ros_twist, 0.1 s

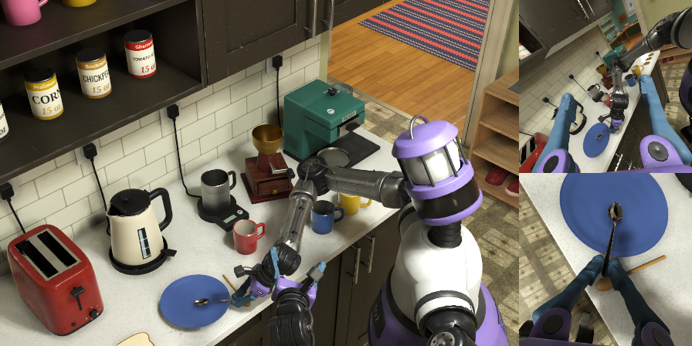R 540 -128 26, 63 1 -78, 1 -100 0, 8. L 381 79 397, -7 -100 -7, -95 8 -29, 100. Camera 407 1140 1488, 4 -78 -62, -100 -4 -2

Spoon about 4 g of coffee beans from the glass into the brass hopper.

right_twist: {linear: {x: -0.001, y: 0.001, z: 0.049}, angular: {x: 0.00, y: 0.00, z: 0.00}}
right_gripper: {position: 0.000}
left_twist: {linear: {x: 0.000, y: 0.000, z: 0.000}, angular: {x: 0.00, y: 0.00, z: 0.00}}
left_gripper: {position: 0.100}
